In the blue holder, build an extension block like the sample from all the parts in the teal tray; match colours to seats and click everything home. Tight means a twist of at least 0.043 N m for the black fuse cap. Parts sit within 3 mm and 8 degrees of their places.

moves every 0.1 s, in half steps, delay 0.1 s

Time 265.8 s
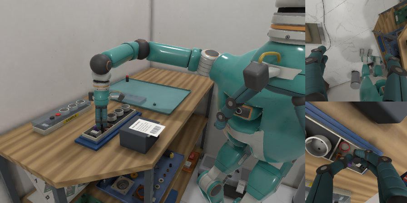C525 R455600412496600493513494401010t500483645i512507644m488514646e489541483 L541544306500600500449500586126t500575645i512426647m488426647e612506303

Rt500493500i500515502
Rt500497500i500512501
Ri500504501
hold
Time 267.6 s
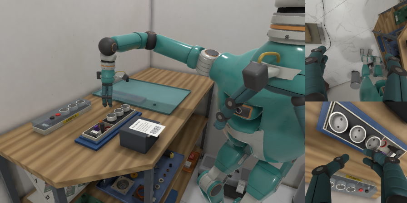C525 R456590446496600493507494400030t500476645i512523647m488523646e501534511 L540544306500600500449500586126t500575645i512426647m488426647e612505303

R505500608501506498500
R505500608501506498500
R505500608501508498500
R504502610503508499500
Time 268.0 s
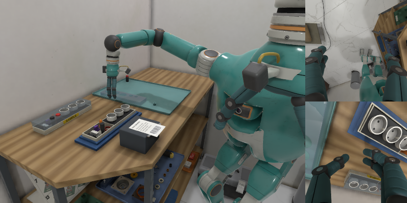C525 R457590470496600493502494400030t500476645i512523647m488523646e513531524 L540544306500600500449500586126t500575645i512426647m488426647e612505303

R504502610501508498500
R504502610501508498500
R505500608501508498500
R505500608501508498500
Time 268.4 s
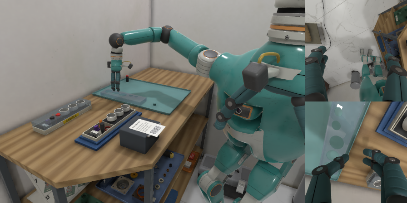C525 R458591493497600494495494400030t500476645i512523647m488523646e524528533 L540544306500600500449500586126t500575645i512426647m488426647e612505303

R505500608501508498500e536500521
R507502609503508499500
R505502608500508500500
R504502610501508498500
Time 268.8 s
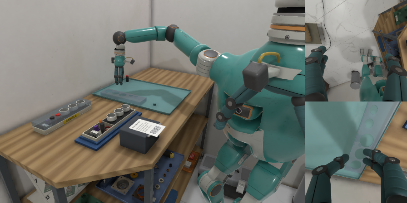C525 R459591517498600494490494401030t500476645i512523647m488523646e533527537 L540544306500600500449500586126t500575645i512426647m488426647e612505303

R504500610503508499500
R505500608503506499500
R507502609501506498500
R505502608501508498500
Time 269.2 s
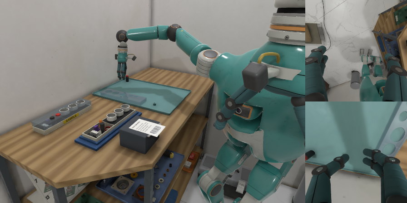C525 R460591541498600495484494401030t500476645i512523647m488523646e535527538 L540544306500600500449500586126t500575645i512426647m488426647e612505303

R506500606500508500500
R504502601500506500500
R505504595501504498500
R503508578
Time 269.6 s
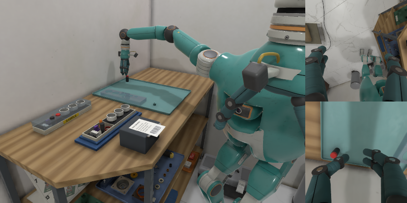C525 R462592564499600493479493403030t500476645i512523647m488523646e530529536 L540544306500600500449500586126t500575645i512426647m488426647e612505303

R504510563503502499500
R502514544
R501522525
R499522511502500501500
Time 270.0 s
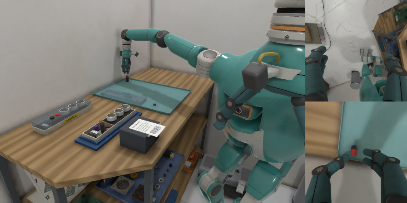C525 R463594577499600494477494403030t500476645i512523647m488523646e518536531 L540544306500600500449500586126t500575645i512426647m488426647e612505303

hold
hold
hold
R498504499
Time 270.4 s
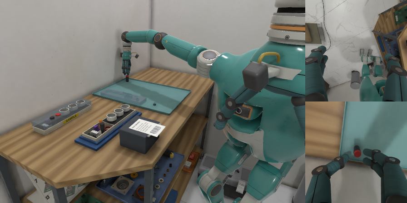C525 R462597578499600495478495403030t500476645i512523647m488523646e517537530 L540544306500600500449500586126t500575645i512426647m488426647e612505303

R498514499
R498524499
R499528497
R500526500
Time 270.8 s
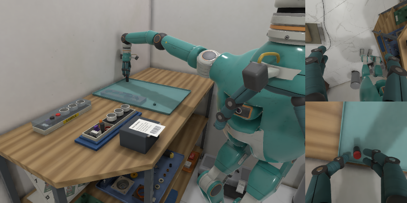C525 R462600578499600495477495403030t500476645i512523647m488523646e516538530 L540544306500600500449500586126t500575645i512426647m488426647e612505303

R502520501
R500514500
R500506500
hold
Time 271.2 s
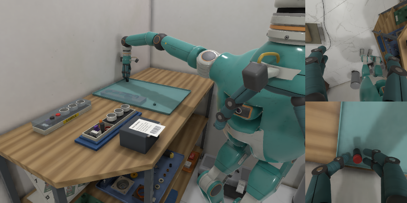C525 R462604578499600495477495403030t500476645i512523647m488523646e516538530 L540544306500600500449500586126t500575645i512426647m488426647e612505303

hold
Rt500504500i500496500m500496500
Rt500511500i500489500m500489500
Rt500503499i500498499m500498499
Rt500502500i500498500m500498500
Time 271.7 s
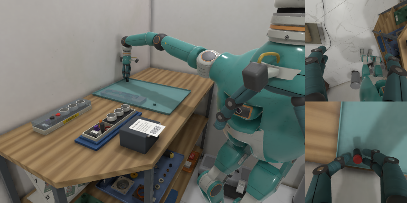C525 R462604578499600495477495403023t500479645i512520647m488519647e516538530 L540544306500600500449500586126t500575645i512426647m488426647e612505303

Rt500501500i500499500m500499500
Rt500505500i500496500m500496500
Rt500502500i500497500m500498500
Rt500504500i500495500m500496500
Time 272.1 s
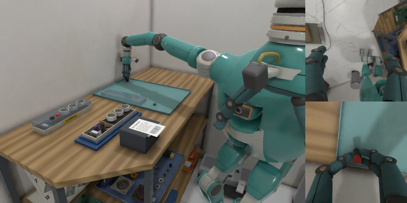C525 R462604578499600495477495403016t500483645i512517646m488516646e516538530 L540544306500600500449500586126t500575645i512426647m488426647e612505303

Rt500502499i500499499m500499499
Rt500505498i500497499m500496499
Rt500505497i500497498
Rt500506498i500495499m500495499
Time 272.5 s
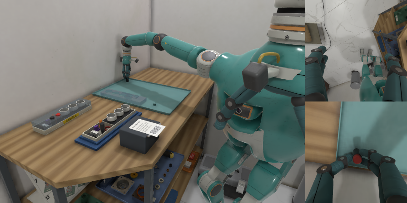C525 R462604578499600495477495403014t500484645i512515646m488515646e516538530 L540544306500600500449500586126t500575645i512426647m488426647e612505303

hold
hold
R500486496
R500472487
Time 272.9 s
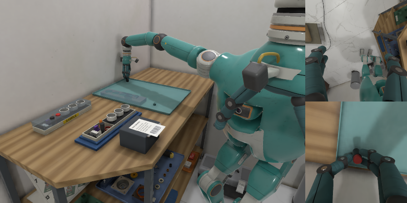C525 R462604578499600495477495403012t500485645i512515647m488514646e516538530 L540544306500600500449500586126t500575645i512426647m488426647e612505303

R499472466497498501500
R496480446497494501500
R494484427500488500500
R495484408501478498500
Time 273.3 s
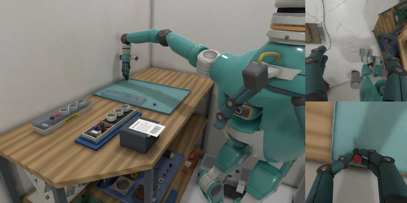C525 R462599571499600493479493402012t500485645i512515647m488514646e524532534 L540544306500600500449500586126t500575645i512426647m488426647e612505303

R496486397501470498500
R496490399499466497500
R496490402499464497500
R496492402497464496500
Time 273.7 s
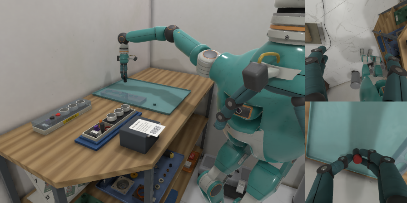C525 R461596551501600495499495400012t500485645i512515647m488514646e532528537 L540544306500600500449500586126t500575645i512426647m488426647e612505303

R498492402497464496500
R496490403499464497500
R496490403499464497500
R496490402499462497500
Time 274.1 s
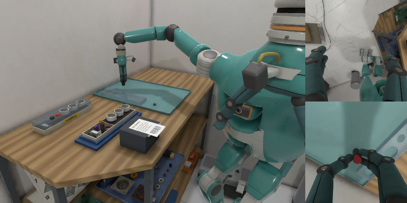C525 R460594530504600496526495404012t500485645i512515647m488514646e532527536 L540544306500600500449500586126t500575645i512426647m488426647e612505303

R497490404499462497500
R497490404499464497500
R497492404501464498500
R496492402501464498500
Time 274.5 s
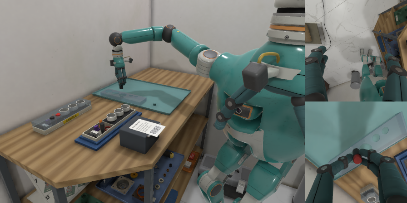C525 R460592509507600498552494415012t500485645i512515647m488514646e526528534 L540544306500600500449500586126t500575645i512426647m488426647e612505303

R496490403499464497500
R497490404499464497500
R497490404501464498500
R498490402501464498500
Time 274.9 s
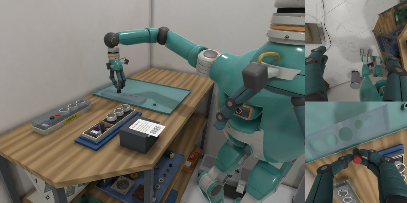C525 R459590488509600500573494432012t500485645i512515647m488514646e517530528 L540544306500600500449501586126t500575645i512426647m488426647e612505303

R496490402500464500500
R496490403500464500500
R497490404501464498500e451508441
R497490404503464499500
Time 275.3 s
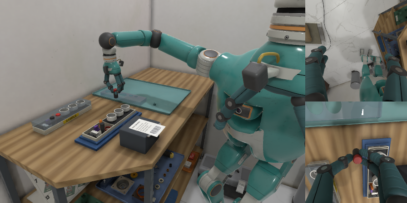C525 R459587468508600504589494454012t500485645i512515647m488514646e506534518 L540544306500600500449501586126t500575645i512426647m488426647e612505303

R497492404503464499500
R498494402501464498500
R497494400500464500500
R498496398502466501500
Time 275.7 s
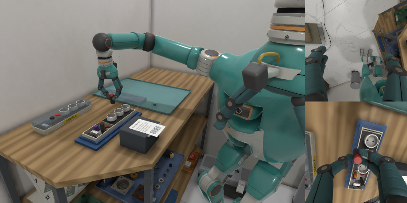C525 R458585447508599508598494480012t500485645i512515647m488514646e496536502 L540544306500600500449501586126t500575645i512426647m488426647e612505303

R499498396502474501500e471502411
R497502400500482500500e477498409
R497518422500490500500e483510428
R498540456e490520463
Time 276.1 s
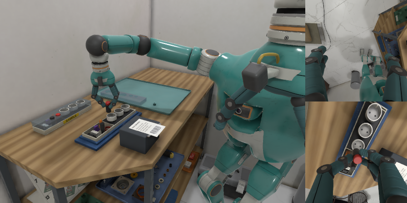C525 R457585425506599510600494499012t500485645i512515647m488514646e489537483 L540544306500600500449501586126t500575645i512426647m488426647e612505303

R499552484e495522488
R502544496
R502530501
hold
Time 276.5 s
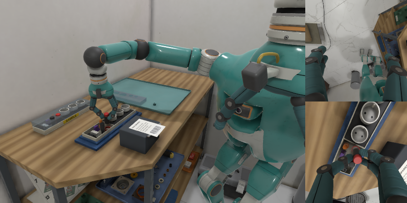C525 R457595419506599511600494501012t500485645i512515647m488514646e488541478 L540544306500600500449500586126t500575645i512426647m488426647e612505303

hold
hold
hold
R498504499
R497508496501500498500
